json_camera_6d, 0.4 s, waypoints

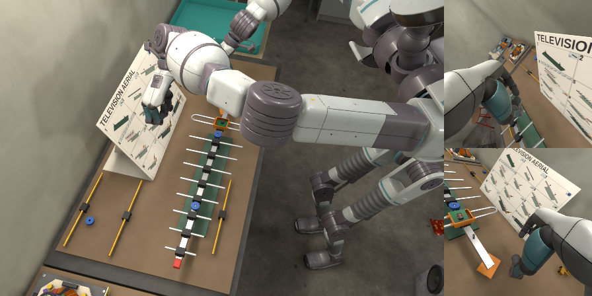R -28 -255 1420, -1 69 72, -96 19 -20, 35, tips 24 22 137, 22 100 150, 9 54 93. L -187 -92 1146, 13 66 74, 44 -71 55, 0, tips 24 -46 134, 27 -70 136, 9 -54 93. Base. Camera 1119, 5 -59 -80
{"right": {"position": [-0.028, -0.255, 1.420], "rotation": [0.275, 0.698, -0.661, -0.961, 0.192, -0.197], "gripper": 0.035, "thumb": [0.024, 0.022, 0.137], "index": [0.022, 0.100, 0.150], "middle": [0.009, 0.054, 0.093]}, "left": {"position": [-0.187, -0.092, 1.146], "rotation": [-0.887, -0.253, 0.385, 0.441, -0.707, 0.552], "gripper": 0.000, "thumb": [0.024, -0.046, 0.134], "index": [0.027, -0.070, 0.136], "middle": [0.009, -0.054, 0.093]}, "base": [0.000, 0.000, 0.000]}

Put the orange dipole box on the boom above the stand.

{"right": {"position": [-0.038, -0.208, 1.361], "rotation": [0.081, 0.652, -0.754, -0.996, 0.027, -0.084], "gripper": 0.018, "thumb": [0.024, 0.033, 0.133], "index": [0.025, 0.085, 0.136], "middle": [0.009, 0.054, 0.092]}, "left": {"position": [-0.214, 0.028, 1.125], "rotation": [-0.816, -0.433, 0.384, 0.578, -0.638, 0.509], "gripper": 0.000, "thumb": [0.024, -0.046, 0.134], "index": [0.027, -0.071, 0.135], "middle": [0.008, -0.054, 0.093]}, "base": [0.000, 0.000, 0.000]}
